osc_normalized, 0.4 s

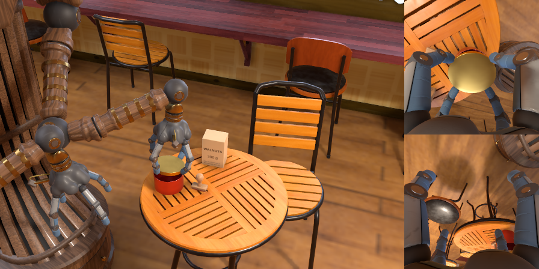R 496 -103 738, 18 10 -98, -1 99 10, 195, tips 0 -110 179, 109 0 179, 0 109 179, -109 0 179. L 570 236 748, -1 -15 -99, 0 -99 15, 108, tips 0 65 178, 64 0 178, 0 -62 178, -63 0 178. Camera 1440 -724 1841, -48 64 -60, 79 61 1

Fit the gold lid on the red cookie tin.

[0.000, 0.000, 0.000, 0.000, 0.000, 0.000, -1.00, 0.000, 0.000, 0.000, 0.000, 0.000, 0.000, 0.000, 0.000, 0.000, 0.000, 0.000, 0.000, 0.003, 0.004, -0.068, 0.000, 0.000, 0.000, 0.05, 0.000, 0.000, 0.000, 0.000, 0.000, 0.000, 0.000, 0.000, 0.000, 0.000, 0.000, 0.000]
